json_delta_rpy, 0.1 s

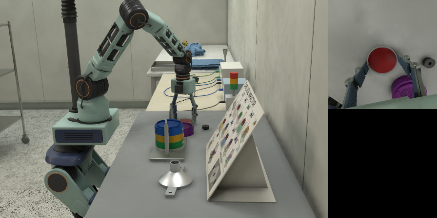R 402 165 885, 1 0 -100, 90 -44 1, 85. Base. Camera 501 -1590 1442, -10 95 -28, 99 10 -4

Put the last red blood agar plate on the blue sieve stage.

{"arm": {"position": {"x": -0.2, "y": -0.3, "z": 3.3}, "grip": 0.58}}
